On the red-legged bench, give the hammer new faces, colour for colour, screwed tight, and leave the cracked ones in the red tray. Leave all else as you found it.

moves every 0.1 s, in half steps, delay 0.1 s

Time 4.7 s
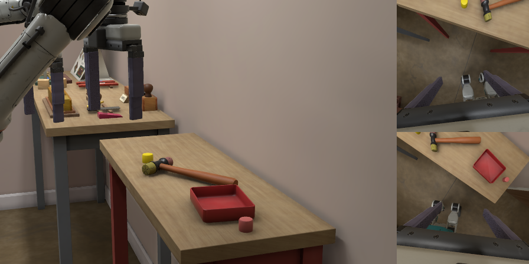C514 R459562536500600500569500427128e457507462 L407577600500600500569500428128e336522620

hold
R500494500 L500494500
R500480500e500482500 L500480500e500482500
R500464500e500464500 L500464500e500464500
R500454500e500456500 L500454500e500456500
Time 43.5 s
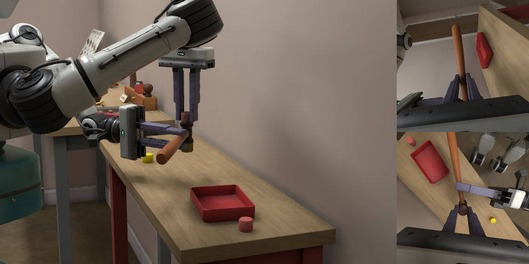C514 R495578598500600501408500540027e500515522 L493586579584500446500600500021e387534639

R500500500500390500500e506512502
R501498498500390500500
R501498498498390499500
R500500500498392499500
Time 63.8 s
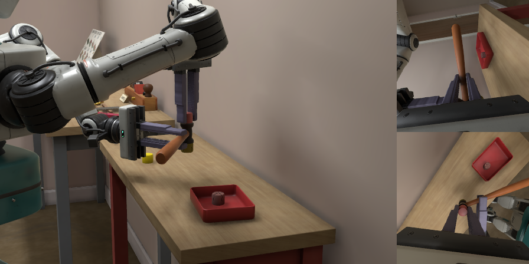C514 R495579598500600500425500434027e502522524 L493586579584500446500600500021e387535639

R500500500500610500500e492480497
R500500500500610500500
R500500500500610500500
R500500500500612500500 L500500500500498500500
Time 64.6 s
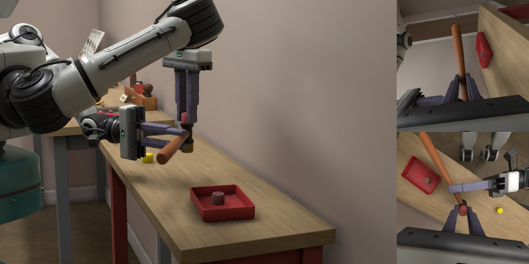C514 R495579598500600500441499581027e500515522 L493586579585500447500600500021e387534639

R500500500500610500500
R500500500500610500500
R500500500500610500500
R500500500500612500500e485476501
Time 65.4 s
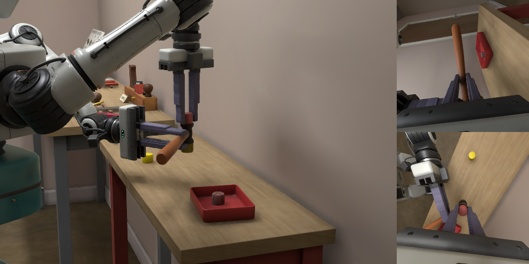C514 R495579598500600500586500552027e494507523 L493586579585500447500600500021e387534639

R500500500500504500500
hold
hold
R500500500500500500510
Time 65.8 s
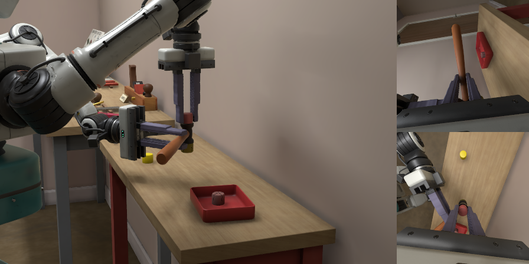C514 R495579598500600500591500542027e494506523 L493586579585500447500600500021e387534639

L500498500
hold
hold
R500500500500492500500
R500500500500452500500
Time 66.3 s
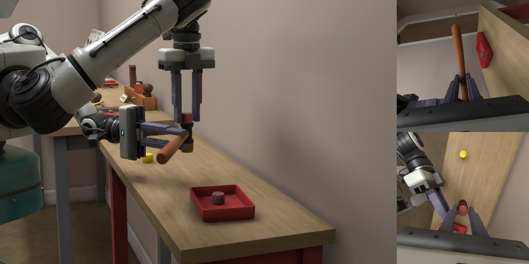C514 R495579598500600500590500543037e494506523 L493586579585500447500600500021e387534639

R500498500500412500500
R501500498500394500500
R500500500500390500500e511516499
R500500500500388500500
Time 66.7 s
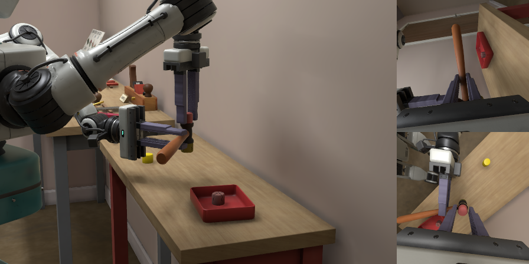C514 R495579598500600500546500589037e496510522 L493586579585500447500600500021e386534639

R500498500500388500500
R501500498500390500500
R500500500500390500500
R498500499500390500500e506512500
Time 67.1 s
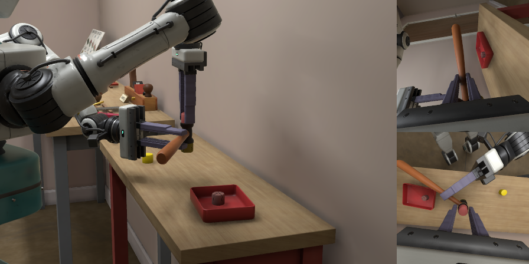C514 R495579598500600500464500593037e499514523 L493586579585500447500600500021e387534639

R497500501500390500500
R500500500500390500500
R500500500502390501500
R500500500502388501500
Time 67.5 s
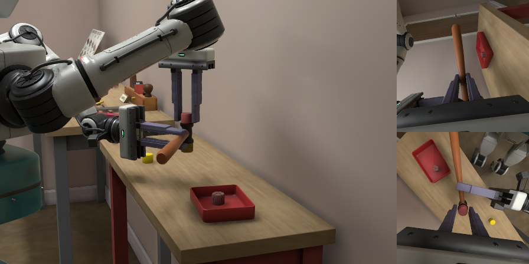C514 R495579598500600500407500536037e500517523 L493586579585500447500600500021e387534639

R500500500500388500500e504510501
R500500500500390500500
R500498500500390500500
R500500500500390500500
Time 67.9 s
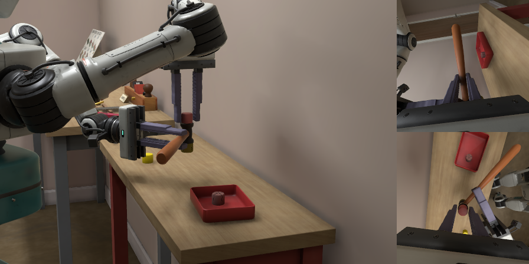C514 R495579598500600500411500455037e502520523 L493586579585500447500600500021e387534639

R500500500500390500500
R500500500500390500500e501508503
R500500500500388500500
R498500499501388498500
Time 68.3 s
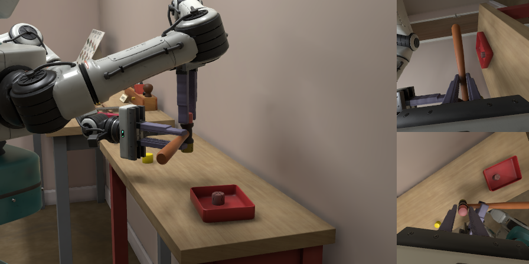C514 R495579598500600500484500401037e503524524 L493586579585500447500600500021e386535639

R500500500500398500500
R500500500500436500500
hold
hold
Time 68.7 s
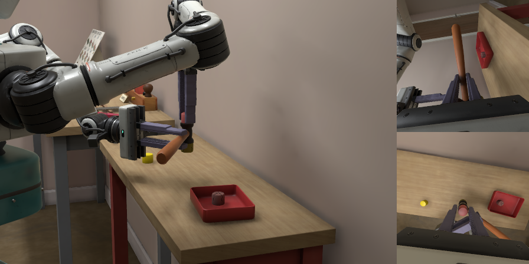C514 R495579598500600500533500406037e504526524 L493586579585500447500600500021e386534639

R500498500500500500464
hold
hold
hold
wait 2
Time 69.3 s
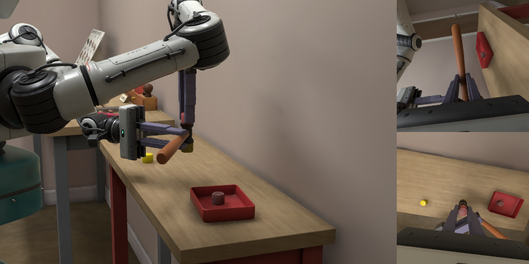C514 R495579598500600500533500406027e503526524 L493586579585500447500600500021e386535639

R500500500500502500500
R500500500500516500500
R500500500500530500500
R500500500500536500500
R500500500500536500500
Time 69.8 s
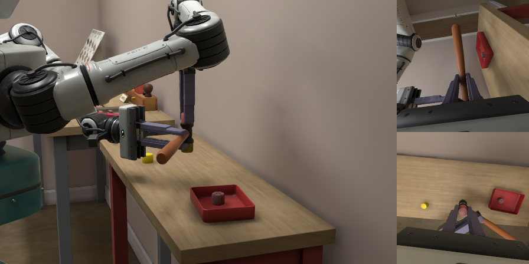C514 R495579598500600500522500402027e503526524 L493586579585500447500600500021e386535639

R500500500500536500500e498490499
R500500500500542500500
R498500499500568500500
R498502499500596500500
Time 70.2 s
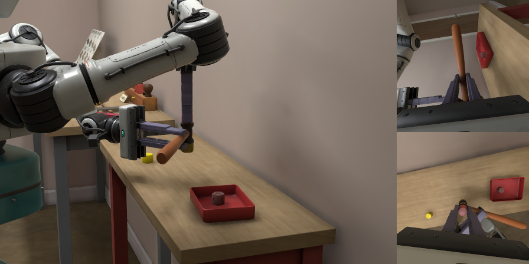C514 R495579598500600500493500400027e503524524 L493586579585500447500600500021e387534639

R500500500500608500500
R500500500500610500500e492482497
R500500500500610500500
R500500500500610500500
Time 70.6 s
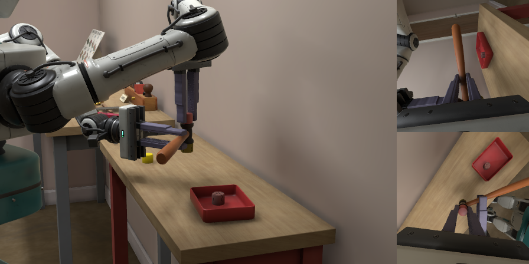C514 R495579598500600500425500434027e502522524 L493586579585500447500600500021e387535639

R500500500500610500500
R500500500500612500500
R500500500500612500500e492480497
R500500500500610500500
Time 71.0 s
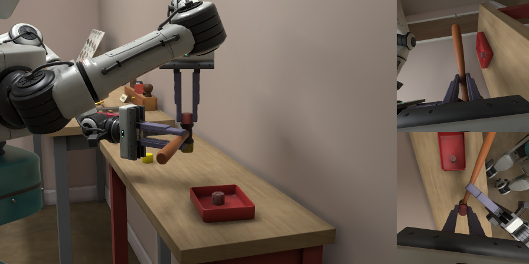C514 R495579598500600500401500511027e501519523 L493586579585500447500600500021e386535639

R500500500501610498500
R500502500500610500500
R500502500500610500500
R500500500500612500500e489478502
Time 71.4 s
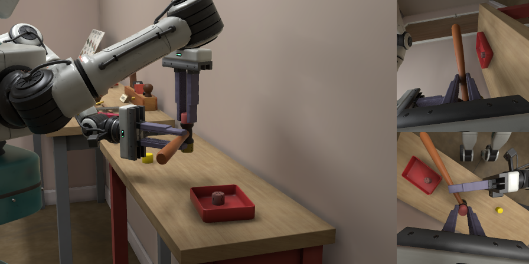C514 R495579598499600500450500587027e499515523 L493586579585500447500600500021e387535639

R500500500500612500500
R500500500500610500500
R500500500498610499500
R500500500498610499500
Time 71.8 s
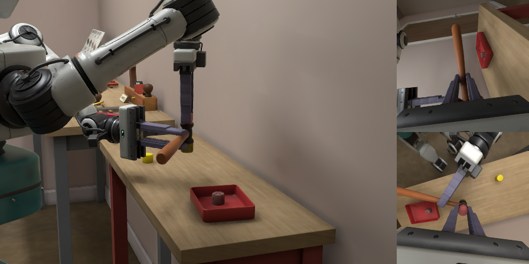C514 R495579598499600500521500598027e498511522 L493586579585500447500600500021e387534639

R500502500501610498500e483474500
R500500500501604498500
R500500500500566500500
hold
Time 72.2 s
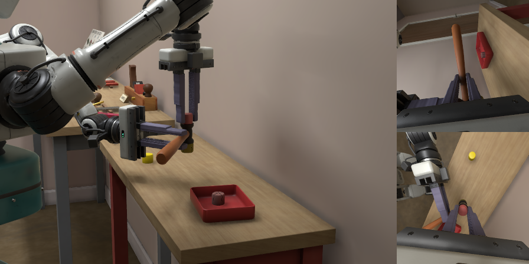C514 R495579598500600500586500551027e494506523 L493586579585500447500600500021e387535639

hold
hold
R500500500500500500510
hold
hold
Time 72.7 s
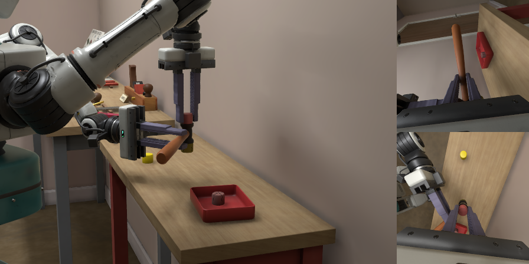C514 R495579598499600500591500542027e494506523 L493586579585500447500600500021e386534639

hold
R500500500501492498500
R500500500500454500500
R498500499500412500500
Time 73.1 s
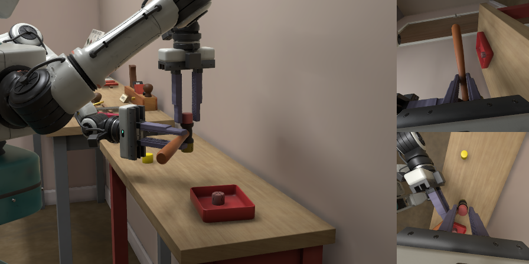C514 R495579598500600500587500549037e494506523 L493586579585500447500600500021e386534639

R500500500500392500500
R500500500500390500500
R500500500500390500500
R500500500500390500500e508514501
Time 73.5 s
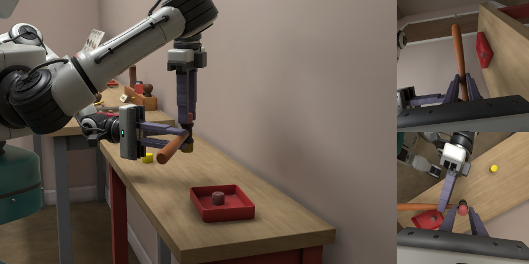C514 R495579598500600500526500596037e497511523 L493586579585500447500600500021e386534639

R500500500500390500500
R500500500500388500500
R500500500500388500500
R500500500502390501500
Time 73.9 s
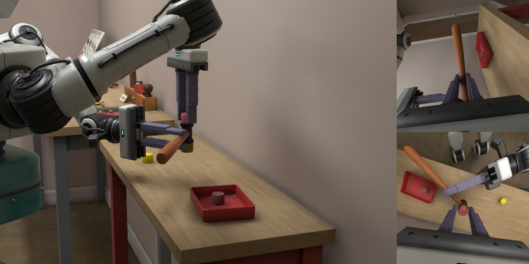C514 R495579598500600500446500584037e499515523 L493586579585500447500600500021e386534639

R500500500500390500500e506514500
R498500499500390500500
R500500500500390500500
R501500498500390500500
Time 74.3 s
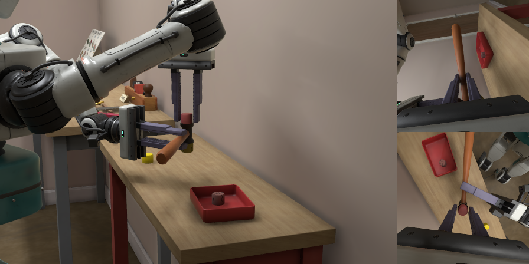C514 R495579598500600500401500516037e501518523 L493586579585500447500600500021e386534639

R500500500500390500500e504510499
R498500499500388500500
R499500502500388500500
R500500500500390500500
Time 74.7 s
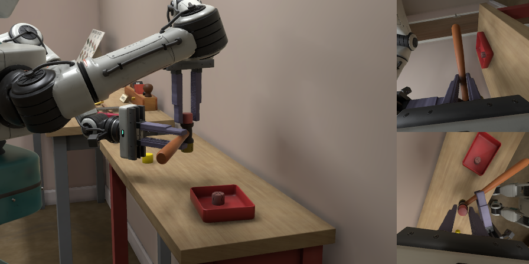C514 R495579598500600500422500437037e502521524 L493586579585500447500600500021e387534639

R500500500500390500500e502508501
R500500500500396500500
R500500500500436500500
R500500500500478500500
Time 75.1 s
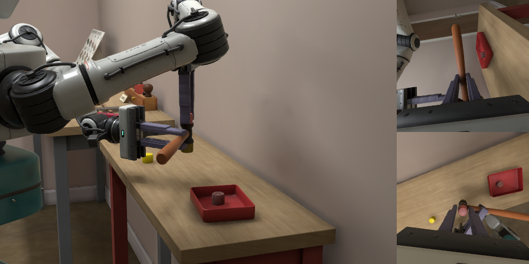C514 R495579598500600500488500401037e503524524 L493586579585500447500600500021e386535639

hold
R498500499500500500464
hold
hold
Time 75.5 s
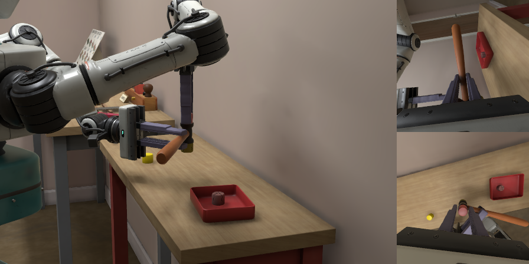C514 R495579598500600500492500400037e503524524 L493586579585500447500600500021e386534639

hold
hold
hold
R500498500500508500500
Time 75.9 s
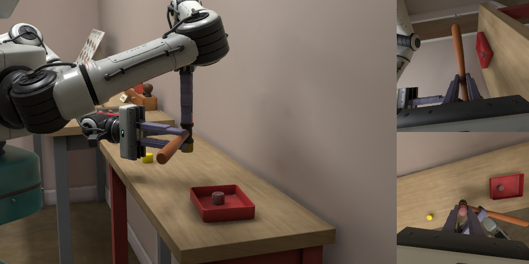C514 R495579598500600500492500400027e503524524 L493586579585500447500600500021e386534639

R500500500500546500500
R500500500500588500500
R500500500500606500500
R500500500500610500500e495482496
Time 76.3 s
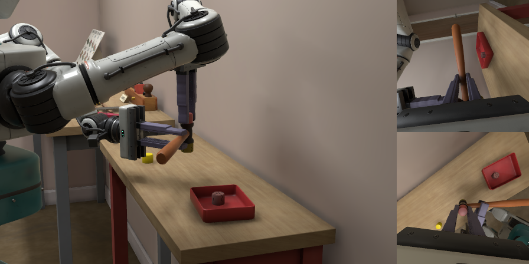C514 R495579598500600500450500414027e503524524 L493586579585500447500600500021e386534639

R500500500500610500500
R500500500500610500500
R500500500500610500500
R500500500500610500500
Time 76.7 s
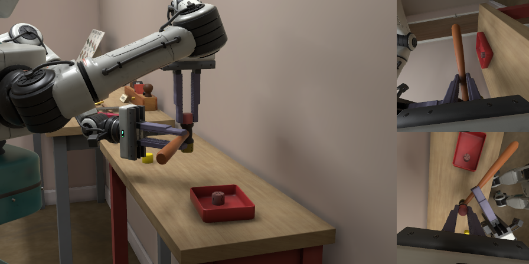C514 R495579598500600500402500479027e502521523 L493586579585500447500600500021e387534639

R500500500500610500500e491480497
R500500500500610500500
R500498500500610500500
R500498500500610500500
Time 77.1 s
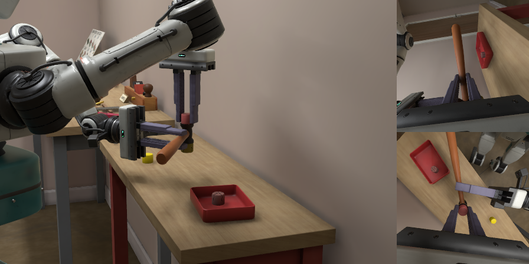C514 R495579598500600500419500558027e500517523 L493586579585500447500600500021e386535639

R500500500500610500500
R500500500498610499500e490478499
R500500500498610499500
R500500500501610498500
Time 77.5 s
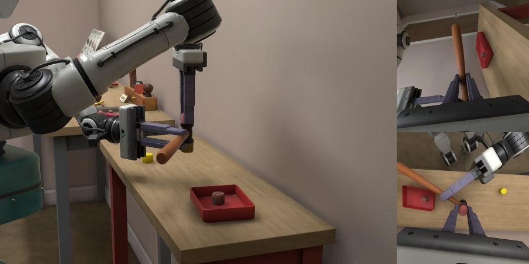C514 R495579598499600500488500599027e499514523 L493586579585500447500600500021e386534639

R498500499500610500500
R500500500500604500500
R500500500500582500500
R500500500498558499500e489484502
